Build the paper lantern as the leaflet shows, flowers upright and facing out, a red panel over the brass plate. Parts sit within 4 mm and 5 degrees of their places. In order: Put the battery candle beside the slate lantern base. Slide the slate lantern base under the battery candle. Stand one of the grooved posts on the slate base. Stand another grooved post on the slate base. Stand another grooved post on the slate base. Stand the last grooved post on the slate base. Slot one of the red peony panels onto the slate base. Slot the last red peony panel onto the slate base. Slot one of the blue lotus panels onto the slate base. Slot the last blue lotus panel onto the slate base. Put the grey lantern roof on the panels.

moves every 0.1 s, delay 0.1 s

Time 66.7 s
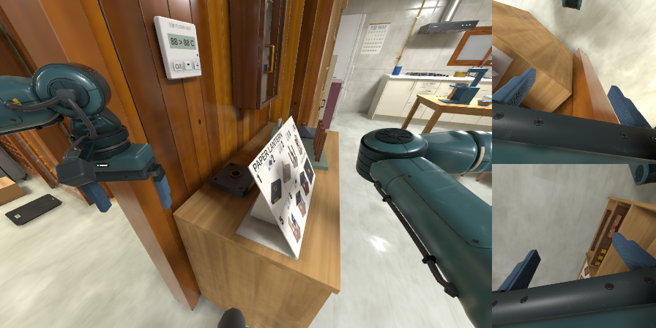C532 R632575286500600501400500494110e563536314 L444563308500600499400499494110e380520271 E496533

hold
R500499500 L500499500
R500495500e500495500 L500495500e500495500
R500490500e500489500 L500489500e500489500
R500485500e500484500 L500484500e500484500
R500481500e500481500 L500481500e500481500
R500476500e500478500 L500477500e500478500
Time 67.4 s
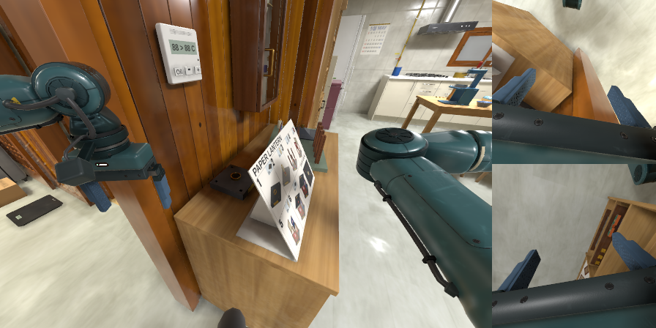C532 R632575286500600501400500494110e563535314 L444563308500600499400500494110e380520271 E496533

R500472500e501475500 L500473500e501476500
R500475500e500476500 L500475500e501477500
R500479500e500479500 L500479500e500479500
R500480500e500480500 L500480500e500480500
R500481500e500481500 L500481500e500481500
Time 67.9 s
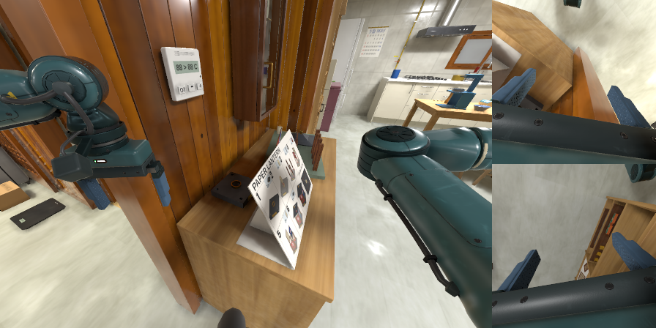C532 R632573286500600501400500494110e563535314 L444561308500600499400500494110e381519271 E496533

R500482500e500481500 L500481500e500481500
R500480500e500480500 L500480500e500480500
R500480500e500480500 L500480500e500480500
R500481500e500481500 L500481500e500481500
R500482500e500482500 L500482500e500482500
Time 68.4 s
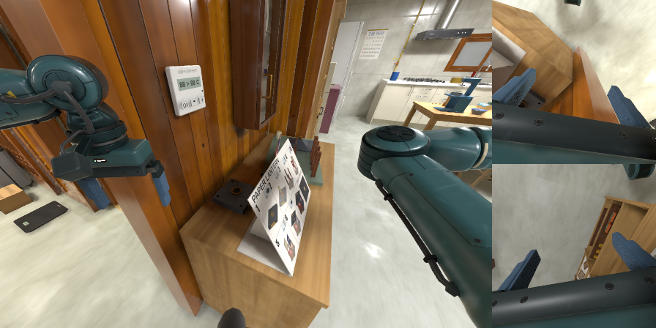C532 R632573286500600501400500494110e563534314 L444561308500600499400500494110e381519271 E496533

R500481500e500482500 L500482500e500482500
R500481500e500482500 L500482500e500482500
R500482500e500482500 L500482500e500482500
R500483500e500482500 L500482500e500482500
R500484500e500482500 L500483500e500482500
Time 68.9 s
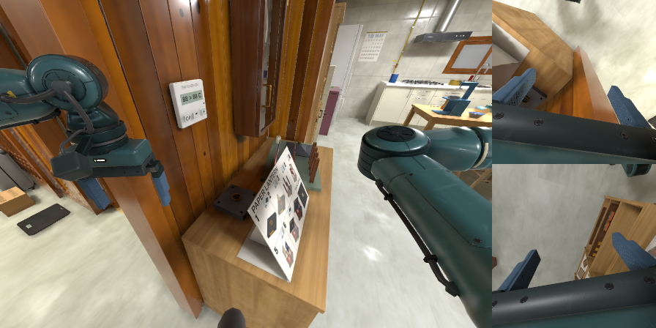C532 R632572286500600501400500494110e563534314 L444561308500600499400500494110e381519271 E496533

R500482500e500482500 L500482500e500482500
R500481500e500482500 L500482500e500482500
R500482500e500482500 L500482500e500482500
R500483500e500482500 L500483500e500482500
R500483500e500482500 L500483500e500482500
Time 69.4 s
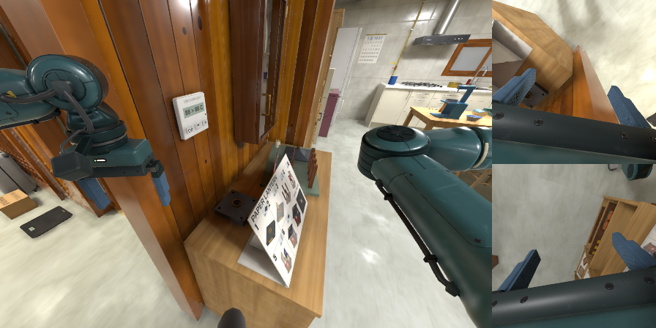C532 R632573286500600501400500494110e563534314 L444561308500600499400500494110e381519271 E496533

R500482500e500482500 L500482500e500482500
R500484500e500483500 L500484500e500483500
R500487500e500485500 L500487500e499484500
R500492500e499490500 L500492500e499489500
hold
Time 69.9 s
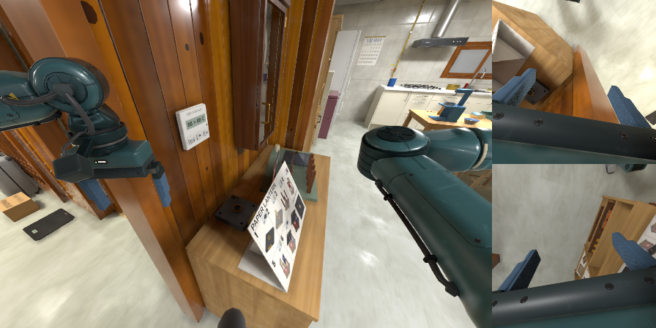C532 R632574286500600501400500494110e563535314 L444562308500600499400499494110e381519271 E496533

hold
hold
hold
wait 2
B499498500
B497495500
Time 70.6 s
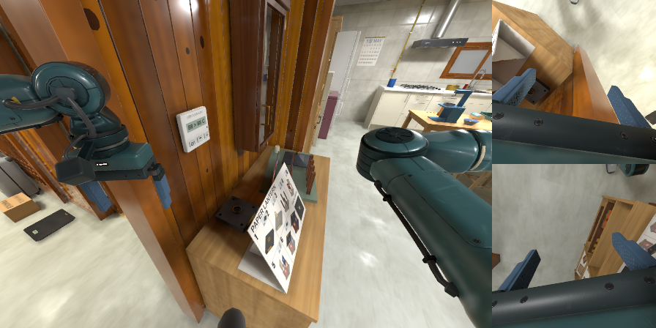C532 R632574286500600501400500494110e563535314 L444563308500600499400500494110e380520271 E496533

B496492500
B494488500
B493485500
B491482500
B489480500
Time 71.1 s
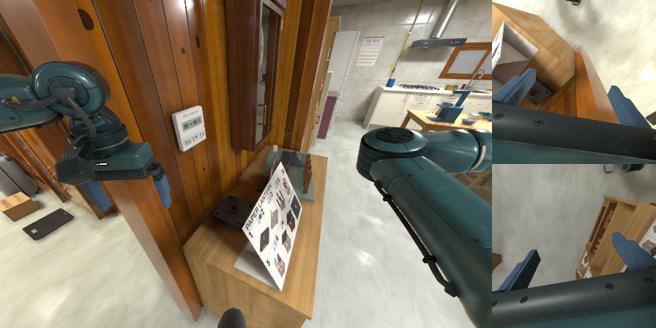C532 R632574286500600501400500494110e564535313 L444563308500600499400500494110e382520270 E496533

B488478500
B487475500
B486472500
B484470500
B483468500
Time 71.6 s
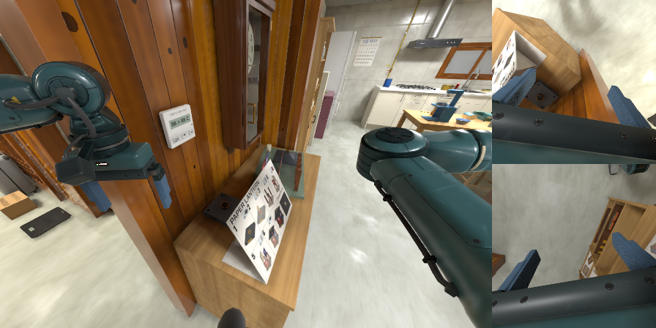C532 R632574286500600501400500494110e563535314 L444563308500600499400500494110e381520271 E496533

B483466500
B482464500
B481464500
B480463500
B480461500
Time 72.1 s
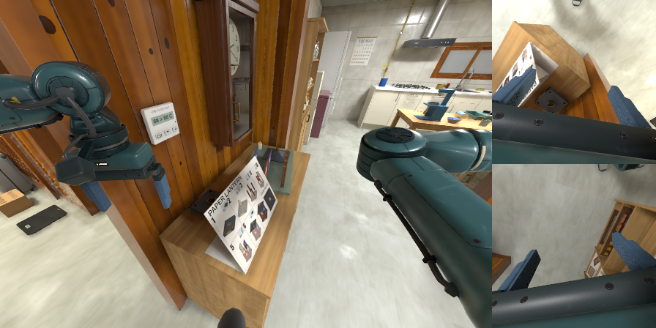C532 R632574286500600501400500494110e563535313 L444563308500600499400500494110e380520271 E496533

B480460500
B480460499
B479461499
B479461500
B480461500
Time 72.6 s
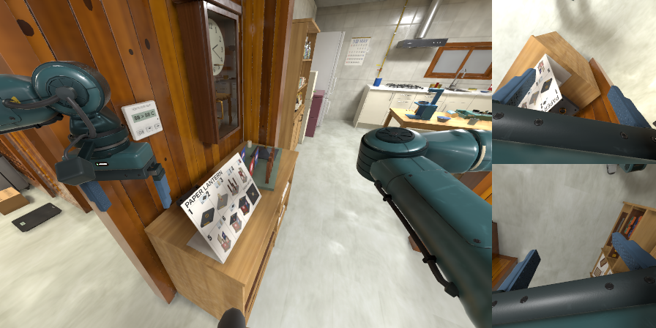C532 R632574286500600501400500494110e563535313 L444563308500600499400499494110e380520271 E496533

B480461500
B480462500
B481463500
B482465500
B483467500
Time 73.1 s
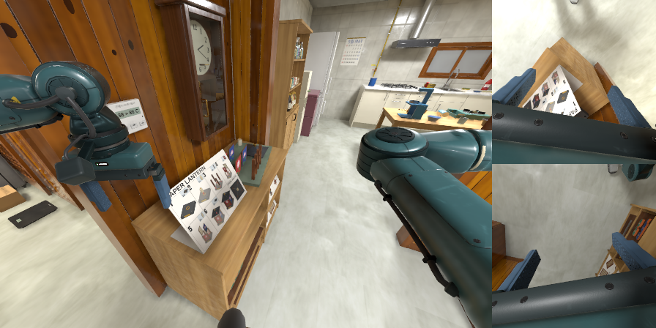C532 R632574286500600501400500494110e565535313 L444563308500600499400499494110e382520270 E496533

B484468500
B485470500
B486472500
B487475500
B488478500
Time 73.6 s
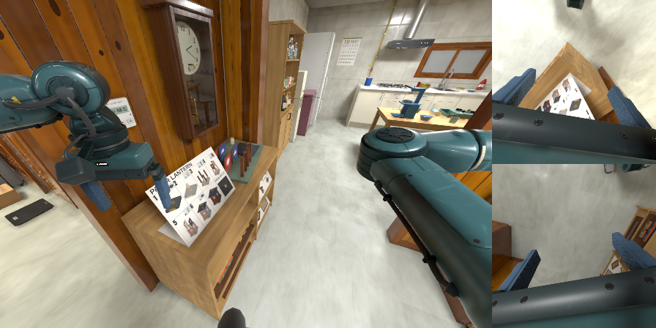C532 R632574286500600501400500494110e563535314 L444563308499600499400499494110e380520271 E496533

B489480500
B491483500
B493486500
B494489500
B496492500
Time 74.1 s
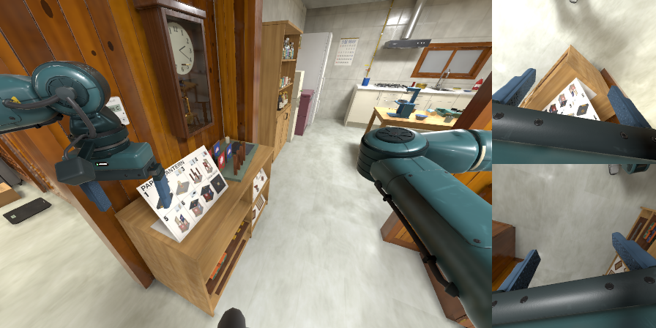C532 R632574286500600501400500494110e563535314 L444563308499600499400499494110e380520271 E496533

B498495500
hold
B502499500
B505498500
B510495500
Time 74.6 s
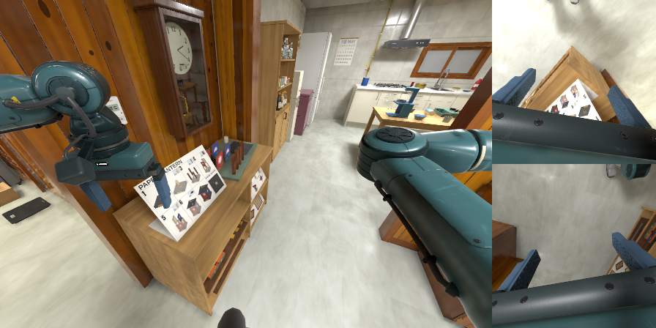C532 R632574286500600501400500494110e563535314 L444563308500600499400500494110e381520271 E496533

B514493499
B518491499
B521489500
B525488500
B528486499
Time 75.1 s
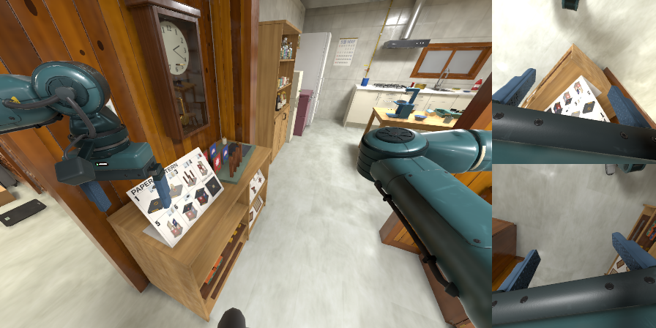C532 R632574286500600501400500494110e563535314 L444563308500600499400500494110e381520271 E496533

B532485499
B535483499
B539481499
B542479499
B545478500
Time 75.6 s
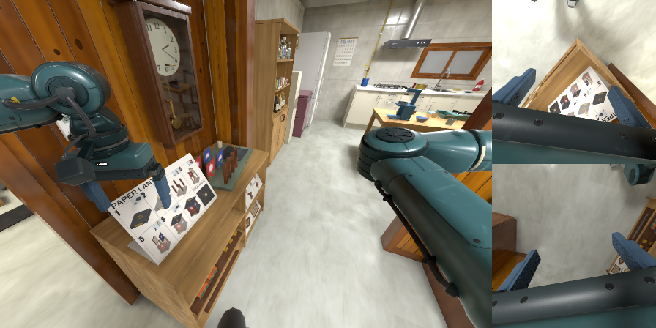C532 R632574286500600501400500494110e563535314 L444563308500600499400500494110e381520271 E496533

B548477499
B551476499
B553475499
B555473499
B558472499
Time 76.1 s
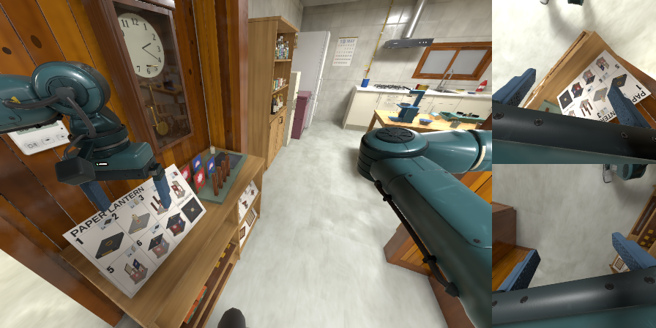C532 R632574286500600501400500494110e563535314 L444563308500600499400500494110e381520271 E496533

B560471499
B562470499
B563469498
B564469498
B566468499
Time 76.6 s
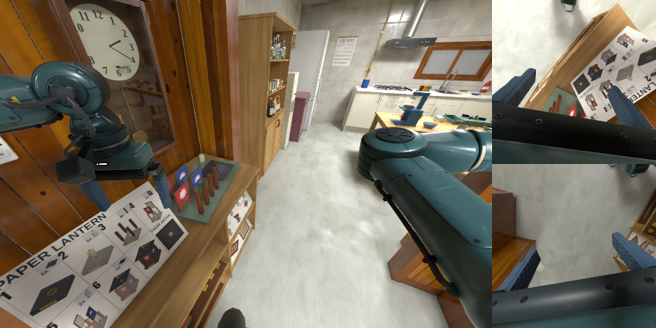C532 R632574286500600501400500494110e564535317 L444563308500600499400500494110e382520275 E496533

B567467499
B568467499
B568467498
B568467498
B569467499
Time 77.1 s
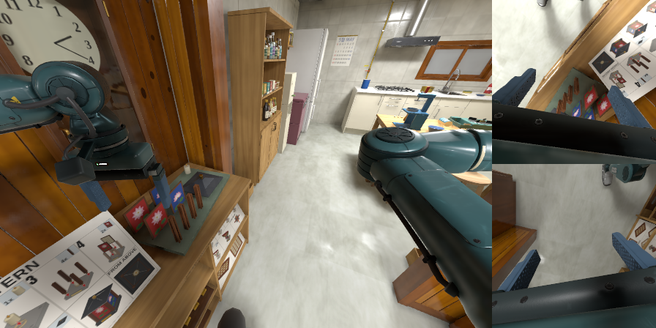C532 R632574286500600501400500494110e563535313 L444563308500600499400499494110e380520271 E496533

B569467499
B568467499
B567467498
B567467498
B566468499
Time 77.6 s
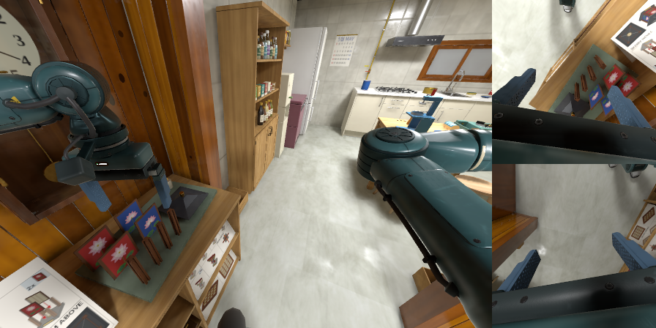C532 R632574286500600501400500494110e563535314 L444563308500600499400500494110e380520271 E496533

B564469499
B563469499
B562470499
B560471499
B558472498
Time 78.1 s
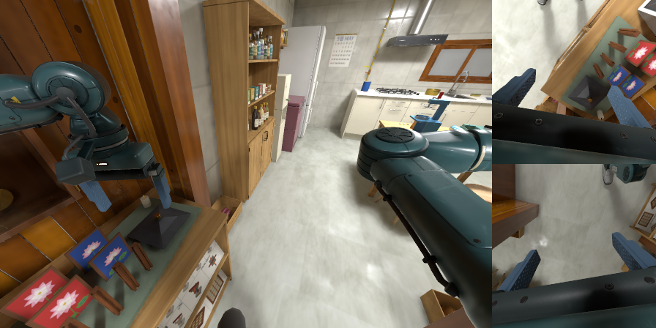C532 R632574286500600501400500494110e563535314 L444563308500600499400499494110e380520271 E496533

B556473499
B553474499
B551476499
B548477499
B545478499
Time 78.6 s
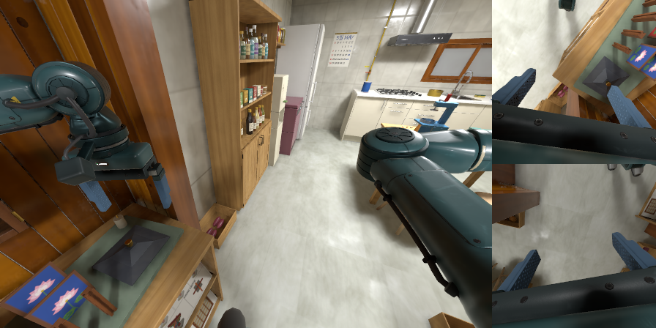C532 R632574286500600501400500494110e563535314 L444563308500600499400499494110e380520271 E496533

B541479499
B538481499
B535483499
B532485499
B529487500
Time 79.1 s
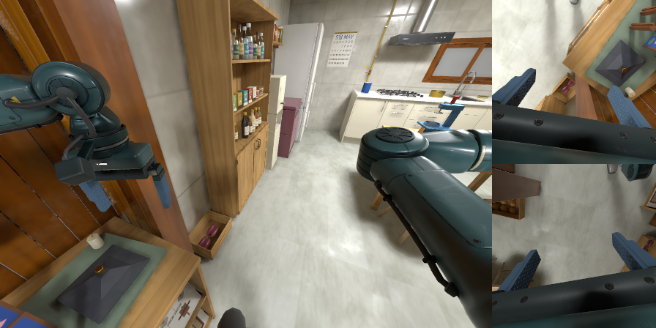C532 R632574286500600501400500494110e564535315 L444563308500600499400499494110e381520273 E496533

B525488500
B522489500
B518491499
B514494499
B509496500
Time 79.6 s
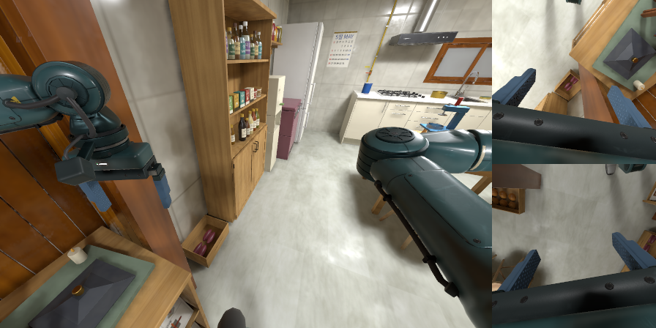C532 R632574286500600501400500494110e563535313 L444563308500600499400499494110e380520271 E496533

B506497500
hold
hold
hold
hold
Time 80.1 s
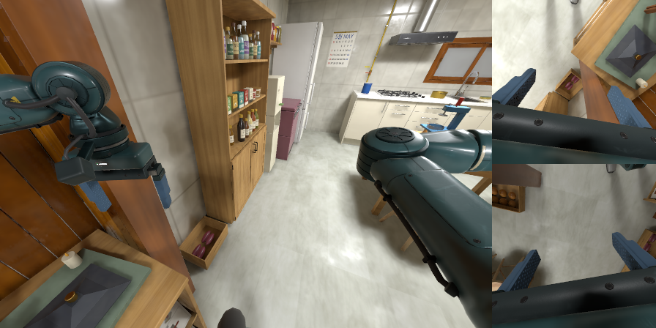C532 R632574286500600501400500494110e563535313 L444563308500600499400499494110e380520271 E496533

hold
hold
E509501
E531504
E563509
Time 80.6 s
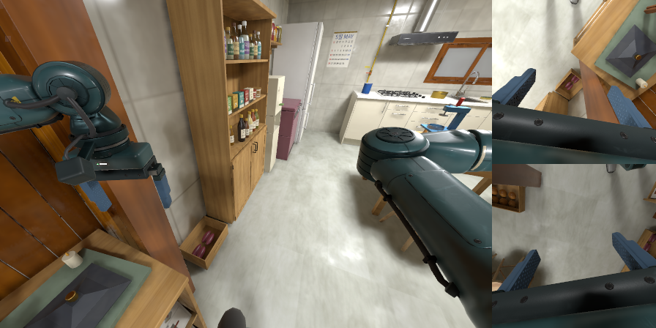C532 R632574285500600501400500495110e563535313 L445563308500600499400500494110e381520272 E497533

E597513
E624517
E640519
E644520
E634518
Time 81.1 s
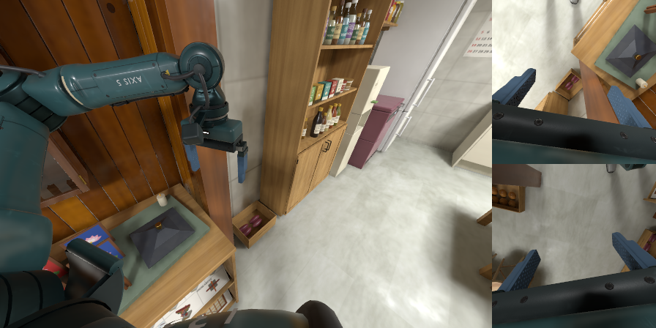C536 R644573215500600501410500544110e597534272 L491561325499600499410500543110e417518324 E525537

E613515
E580511
hold
hold
hold
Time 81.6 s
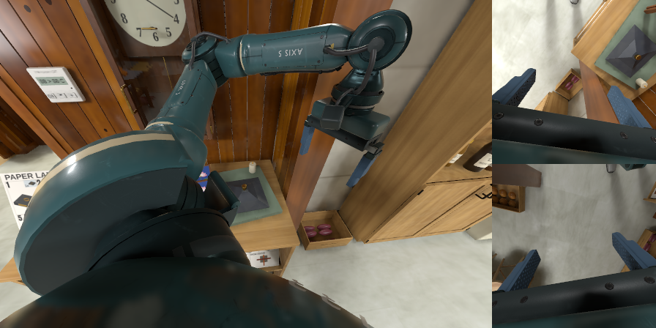C540 R614571141501600500447500585110e605532214 L544560316499600500447500585110e481516354 E558541

hold
hold
hold
hold
L498506507500498499460
L495514516501496499460
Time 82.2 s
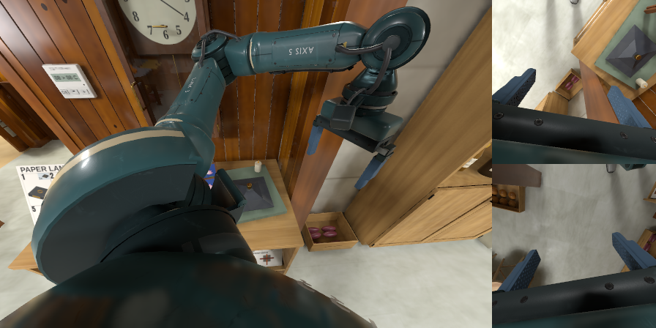C541 R612571138501600500449500586110e605532212 L546560315499600500449500586110e484516355 E559541

L492524527502494498460
L490531535502492497460
L487537541502490496468
L486539545503489496500
L486540546504488496500
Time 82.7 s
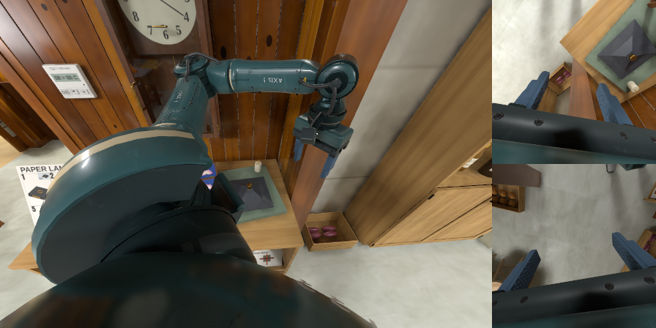C541 R612571138501600500449500586110e605532212 L541575332504600503437500578068e470526357 E559541

L487540546504488496500
L487539547504489497500
L486539548504489497500
L485539548505489497500
L486537548505489497500
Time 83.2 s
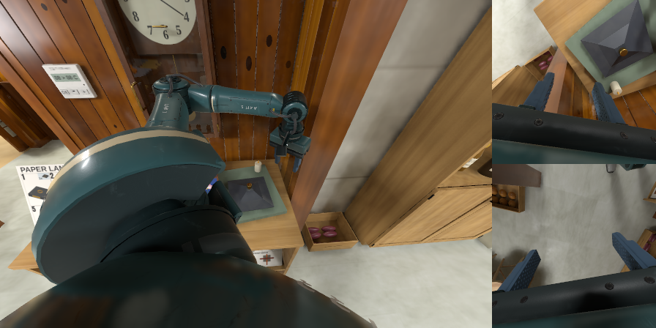C541 R612571138501600500449500586110e605532212 L533597357509599511422500562058e455536356 E559541

L487536549505489497500
L487536549504488497500e495504499
L486536550504488497500e500503501
L487535550505489497500e505503502
L487535551506489497500
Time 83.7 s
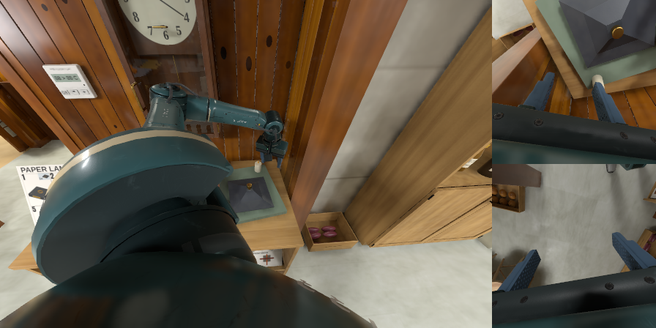C541 R612571138501600500449500586110e605532212 L525619387510597522410499543058e451540355 E559541

L487534551505489497500
L487534551505489498500
L488533551505489498500
L490529547505489498500
L491525542505490498500
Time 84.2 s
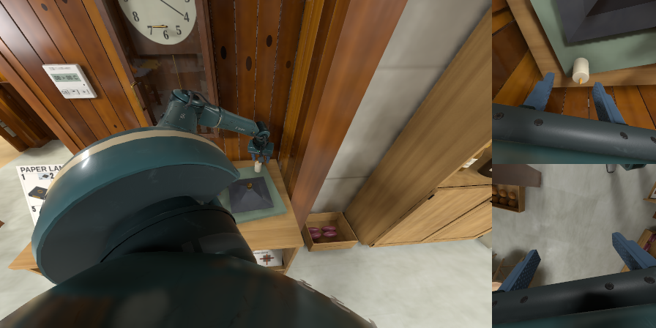C541 R612571138501600500449500586110e605532212 L518635411508595532403500525058e459544357 E559541

L494519531504493499500
L497512520502496499500
L500505510501498499500
hold
hold
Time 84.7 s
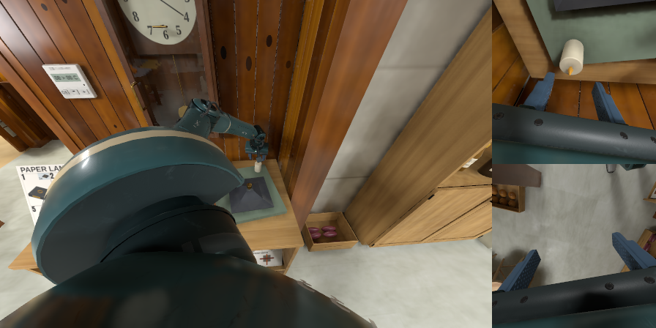C541 R612571138501600500449500586110e605532212 L515643423506593536401500516058e468550358 E559541

L501500500
L501502500
L504511500
L507520500
L506525500
L503526500
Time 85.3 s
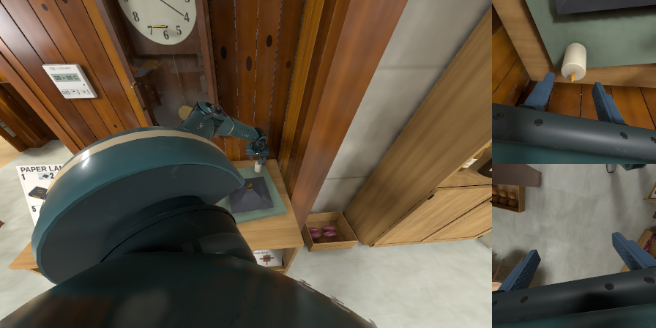C541 R612571138501600500449500586110e605532212 L517647423506593536401500516058e472553357 E559541

L500520500
L500512500
hold
hold
hold
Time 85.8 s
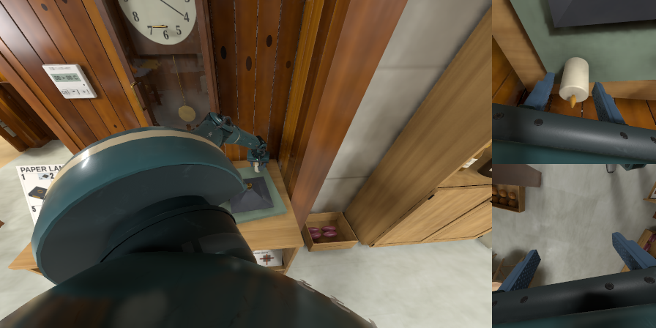C541 R612571138501600500449500586110e605532212 L517656423506593537401500516058e477559356 E559541

L500500500500500500460
L500500500500500500460
L500500500500500500460
L500500499500500500460
L500500500500500500461
